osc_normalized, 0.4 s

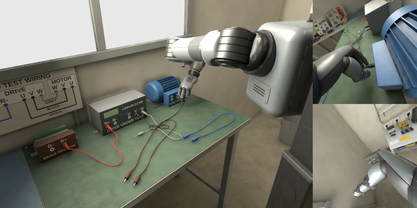R 451 -307 565, 76 52 -39, 42 -85 -32, 96, tips 17 -13 122, 29 106 123, 6 107 125, -18 107 121. L 562 239 52, 11 11 -99, 77 -63 1, 19, tips 17 -30 123, 25 -65 125, 6 -65 124, -13 -40 64. Base. Camera -475 517 566, 88 -11 -46, -14 -99 -3

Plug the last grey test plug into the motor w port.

[0.002, 0.004, 0.004, 0.000, 0.000, 0.000, -1.00, 0.000, 0.000, 0.000, 0.000, 0.000, 0.000, 0.000, 0.000, 0.000, 0.000, 0.000, 0.000, -0.097, 0.000, 0.127, -0.010, -0.034, 0.048, 0.43, 0.000, 0.001, 0.001, 0.000, 0.000, 0.003, 0.000, 0.000, 0.000, 0.001, -0.001, 0.006, 0.000, 0.000, 0.000]
